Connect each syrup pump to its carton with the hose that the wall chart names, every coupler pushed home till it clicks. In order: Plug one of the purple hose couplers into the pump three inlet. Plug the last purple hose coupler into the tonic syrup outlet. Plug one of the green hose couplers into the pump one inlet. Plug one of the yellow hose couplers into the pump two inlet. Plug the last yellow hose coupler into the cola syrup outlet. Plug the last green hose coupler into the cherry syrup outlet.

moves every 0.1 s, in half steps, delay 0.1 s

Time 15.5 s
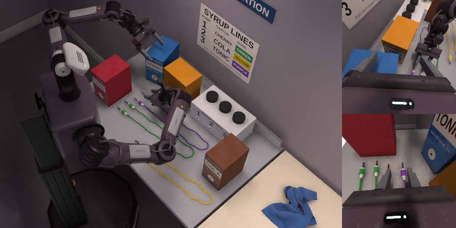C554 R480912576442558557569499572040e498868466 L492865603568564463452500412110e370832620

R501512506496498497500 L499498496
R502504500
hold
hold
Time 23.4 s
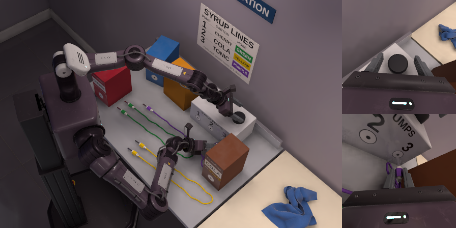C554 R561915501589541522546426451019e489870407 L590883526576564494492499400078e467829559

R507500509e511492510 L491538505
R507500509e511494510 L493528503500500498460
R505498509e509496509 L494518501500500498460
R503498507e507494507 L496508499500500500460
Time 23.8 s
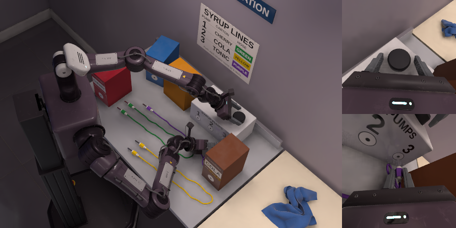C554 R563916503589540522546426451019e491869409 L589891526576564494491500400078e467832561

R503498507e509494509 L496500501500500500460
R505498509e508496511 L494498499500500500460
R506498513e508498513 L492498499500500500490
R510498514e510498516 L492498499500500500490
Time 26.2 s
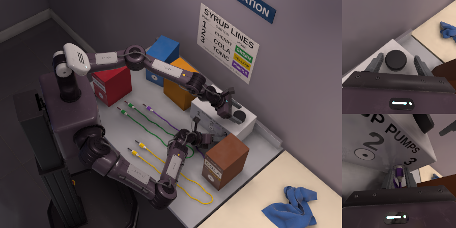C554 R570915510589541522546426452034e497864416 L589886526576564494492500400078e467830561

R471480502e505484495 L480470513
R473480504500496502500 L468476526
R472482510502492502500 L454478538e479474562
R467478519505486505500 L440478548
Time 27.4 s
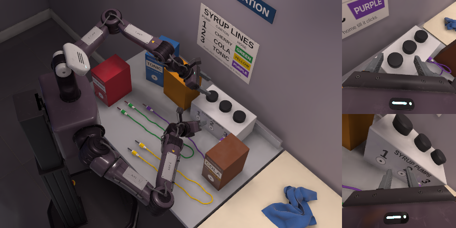C554 R544902528562549561576443469034e495859406 L551872557577564495493501400078e440818604

R439496542504466515500 L418488567
R437498541504468517500 L420488567
R435498541504468517500 L420490565
R433498541502468516500 L420490565500498502500
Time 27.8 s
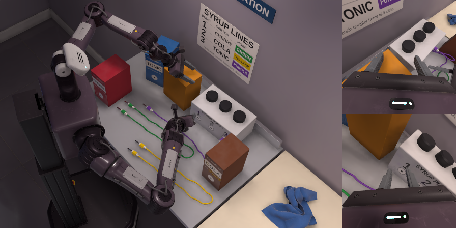C554 R529902538535553577589455491034e496858409 L531869574577564495493501400078e415819618

R432500539500468516500 L420492565
R434502537500472514500 L420490565
R441502534500478512500 L420490563
R449500529501482510500 L422490563500500500500
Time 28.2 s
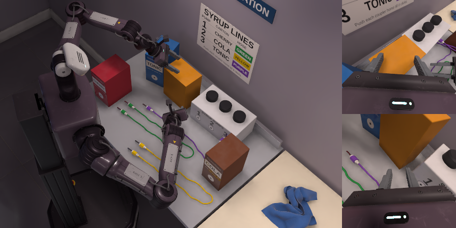C554 R516902546515556581593464508034e498859413 L516867586577564495494500400078e398822622

R458500522499486508500 L424490562
R471500516499490504500 L434492553
R480500509500494502500 L443494544
L455494534
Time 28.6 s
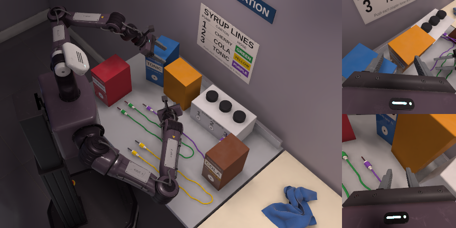C554 R508903551504557582593468517034e500860418 L500866600577564495494500400078e376829621

L464496525
L475496517500498500500
L486496510
L493498503
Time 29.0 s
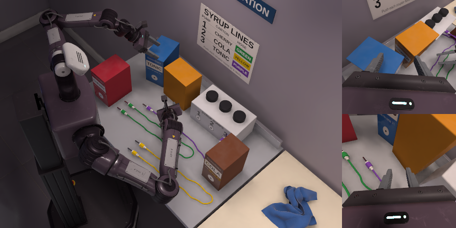C554 R507903551504557582593469518034e500860419 L493865605577564496494500400078e367833619

hold
L498500498
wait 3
L501498496
R499500494 L501496494
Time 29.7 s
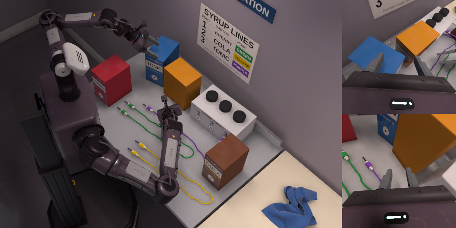C554 R508903551504557582593469518034e500860419 L493865606577564496495500400078e366833618

L501496494
hold
hold
R496498499500496502506
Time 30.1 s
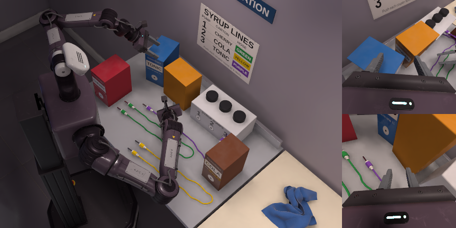C554 R508903551504557582593469518034e500860418 L493865605577564496495500400078e367833618

R492498501499492504500
R488500502499488506500
R481502505499482508500
R475504508499478510500
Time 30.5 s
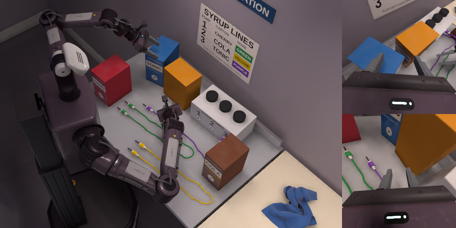C554 R506903551497558582593472523034e501860419 L493865605577564496495500400078e367833618

R468506510496474512500
R464510511494472513500
R464514513494472511500
R464516513494472511500
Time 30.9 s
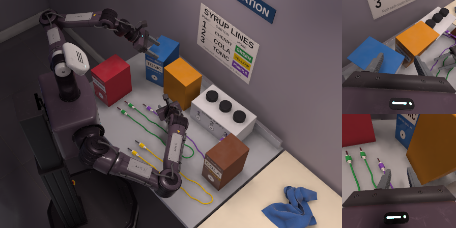C554 R500905554477559578589481541040e503859426 L493865605577564496495500400078e367833618

R462516511492470511500
R462514511492470511500
R462516513493472509500
R466516509493476507500
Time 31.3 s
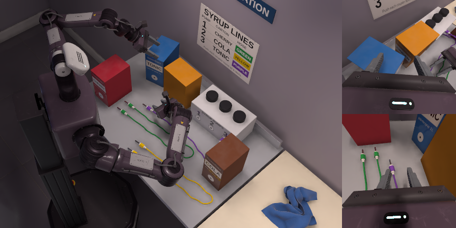C554 R491909557455559567579491561040e506858438 L493865605577564496495500400078e367833618

R471514508493480505500
R477514505493484503500
R481514503495486503500
R488512500497490504500
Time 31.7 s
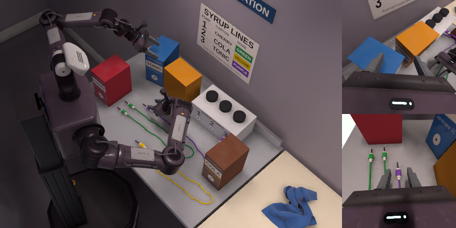C554 R485913560442560555568498573040e506856449 L493865605577564496495500400078e367833618

R494510499
R498504498500498500500
hold
hold
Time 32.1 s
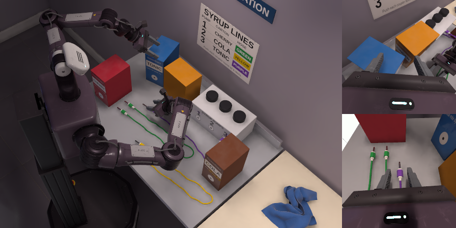C554 R484915560439560551564500577040e506856452 L493865605577564496495500400078e367833619

hold
R492504503
R484510510500502500500
R482520510
R487526508
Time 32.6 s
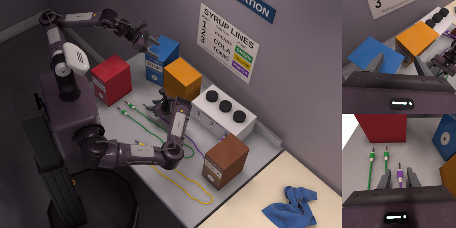C554 R482917562439560552565500576040e505857454 L493865605577564496495500400078e367833618

R492528503
R496526499
R498522498
R498516498
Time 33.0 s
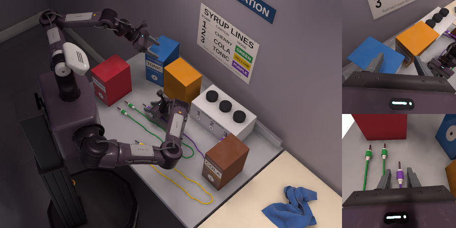C554 R480922563439560552565500576040e504859456 L493865605577564496495500400078e367833619

R498510498
R498506498
hold
hold
